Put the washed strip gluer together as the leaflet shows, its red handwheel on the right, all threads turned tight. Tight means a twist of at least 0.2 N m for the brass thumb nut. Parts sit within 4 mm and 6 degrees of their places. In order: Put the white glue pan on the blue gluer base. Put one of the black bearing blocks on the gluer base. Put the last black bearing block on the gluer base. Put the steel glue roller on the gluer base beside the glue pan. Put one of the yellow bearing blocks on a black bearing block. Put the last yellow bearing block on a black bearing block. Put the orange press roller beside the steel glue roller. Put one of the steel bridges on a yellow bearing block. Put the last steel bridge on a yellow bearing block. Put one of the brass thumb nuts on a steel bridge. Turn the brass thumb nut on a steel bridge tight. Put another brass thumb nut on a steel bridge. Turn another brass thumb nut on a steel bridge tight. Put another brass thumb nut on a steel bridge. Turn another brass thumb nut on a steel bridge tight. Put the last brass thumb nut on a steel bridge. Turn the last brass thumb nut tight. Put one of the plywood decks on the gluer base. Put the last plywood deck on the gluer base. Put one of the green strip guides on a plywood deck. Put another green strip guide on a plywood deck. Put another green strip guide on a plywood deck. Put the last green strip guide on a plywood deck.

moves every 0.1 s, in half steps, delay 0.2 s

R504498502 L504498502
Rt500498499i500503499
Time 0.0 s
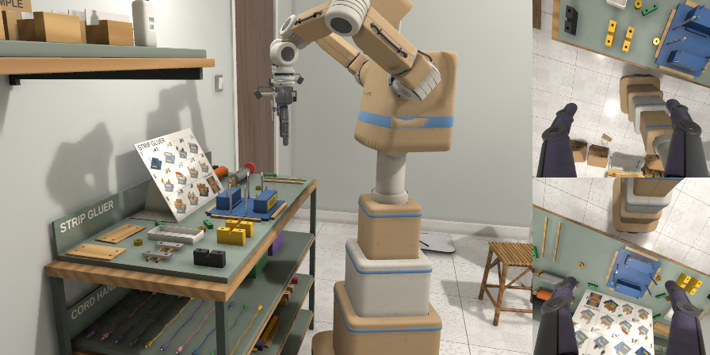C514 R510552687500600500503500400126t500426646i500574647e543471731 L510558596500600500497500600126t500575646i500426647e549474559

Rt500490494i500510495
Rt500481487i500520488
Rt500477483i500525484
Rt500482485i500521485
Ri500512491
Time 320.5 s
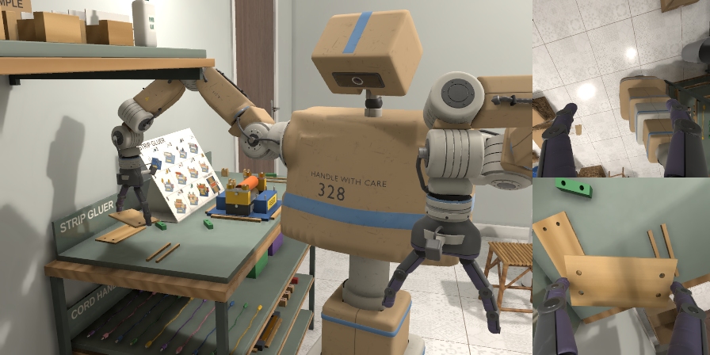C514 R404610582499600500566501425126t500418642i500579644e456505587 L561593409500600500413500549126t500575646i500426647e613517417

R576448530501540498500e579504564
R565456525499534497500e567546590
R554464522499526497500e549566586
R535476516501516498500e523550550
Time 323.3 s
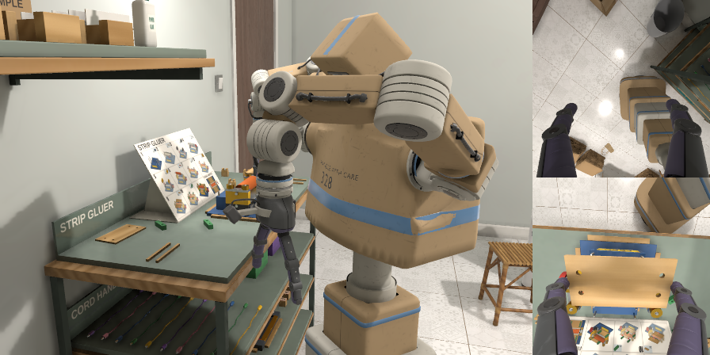C514 R494596664501600500471500404126t500418642i500579644e545511648 L500593439500600500457500590126t500575646i500426647e547518415

hold
hold
hold
hold
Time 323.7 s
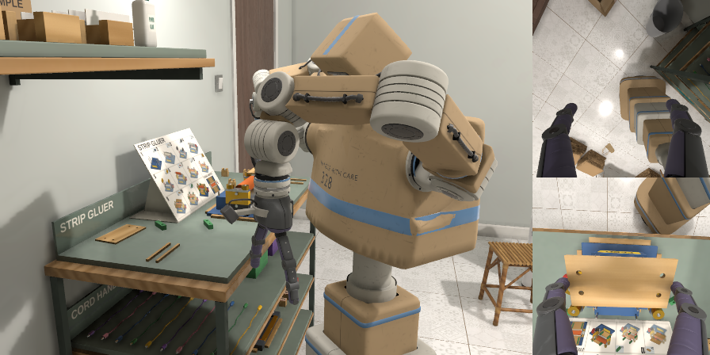C514 R495596664501600500471500404126t500418642i500580643e545511648 L500593438500600500457500590126t500575646i500426647e547518415

R506520501
R511542505500502500500
R510550507
R507542503
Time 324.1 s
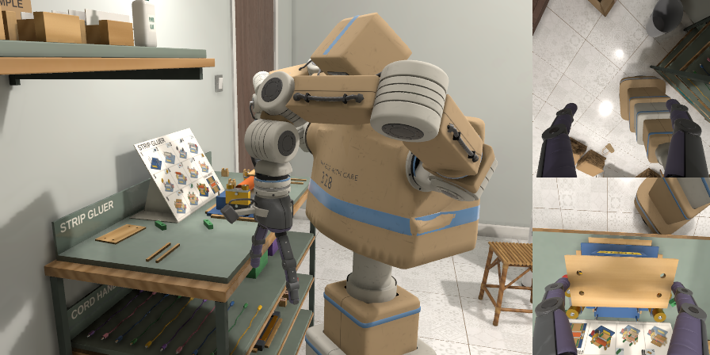C514 R495601664501600500471500404126t500419642i500581643e545514650 L500593438500600500457500590126t500575646i500426647e547518415

R504538500
R503534499
R503524499
R503512499
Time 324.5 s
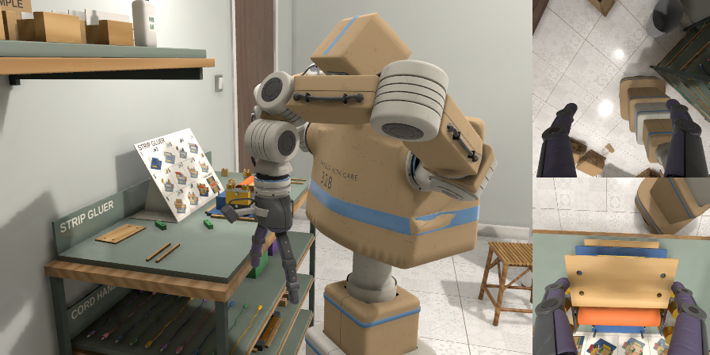C514 R496610665501600500470500405126t500419642i500581643e544519653 L500593438500600500457500590126t500575646i500426647e547518415

R503506499
R503504499
hold
hold
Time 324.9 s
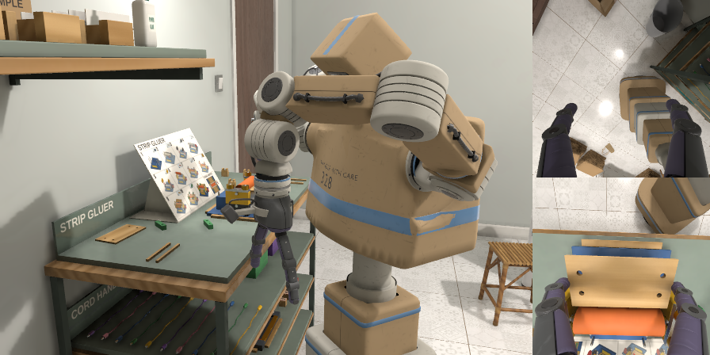C514 R496613665501600500470500405126t500419642i500581643e544520654 L500593438500600500457500590126t500575646i500426647e547518415

hold
R503502499499500502500
R503510499
R502514501
R502514501500502500500
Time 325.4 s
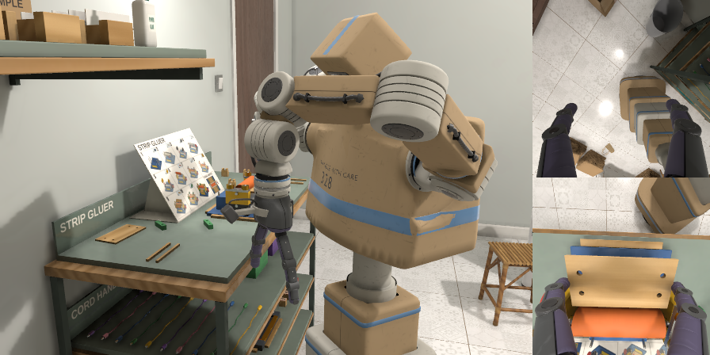C514 R496614665500600499470499405126t500419642i500581643e544521654 L500593438500600500457500590126t500575646i500426647e547518415

R503508499
hold
hold
hold
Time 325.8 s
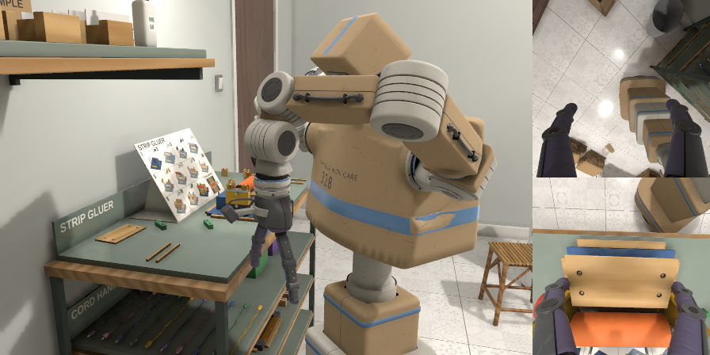C514 R496616665500600499469499405126t500419642i500581643e544522655 L500593439500600500457500590126t500575646i500426647e547518415

R503504499
R503510499
R500512500
R503510499t500506503i500491504
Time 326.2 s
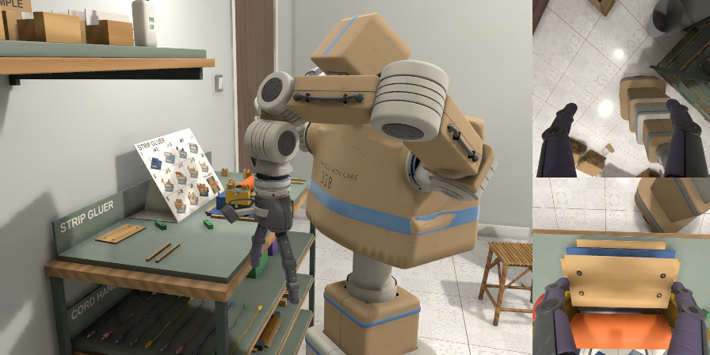C514 R496618665500600499469499405126t500419642i500581643e543523655 L500593438500600500457500590126t500575646i500426647e547518415

R503506499t500502501i500497501
Rt500499499i500501499
Rt500497498i500503498
Rt500495497i500505497
